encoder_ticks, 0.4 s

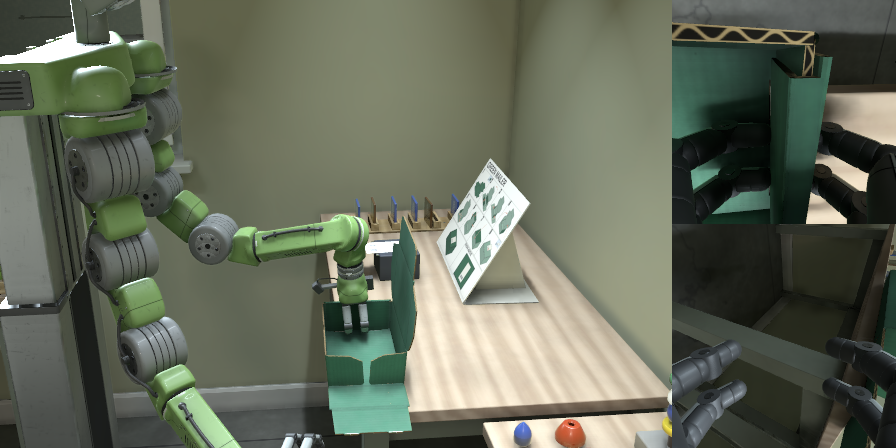R joints 51 -2 16 53 99 -124 -89, 393 -263 705, 40 80 -45, 2 48 88, 64, tips 18 -40 141, 18 40 142, -18 40 142, -18 -40 141. L joints -14 -2 39 65 34 -123 -36, 516 127 787, 8 13 -99, 1 99 13, 6, tips 18 6 124, 18 -16 125, -18 -16 125, -18 5 128. Torso joints 703. Base. Camera 373 -1387 1599, 6 94 -34, 100 -7 -2
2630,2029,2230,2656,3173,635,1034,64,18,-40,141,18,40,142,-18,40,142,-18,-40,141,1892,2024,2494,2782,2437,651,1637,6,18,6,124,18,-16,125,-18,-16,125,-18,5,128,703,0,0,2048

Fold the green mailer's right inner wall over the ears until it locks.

2564,2122,2175,2583,3128,751,973,64,18,-40,142,18,40,142,-18,40,142,-18,-40,142,1890,2032,2477,2767,2428,664,1630,0,18,4,124,18,-8,123,-18,-2,121,-18,-16,116,702,0,0,2048
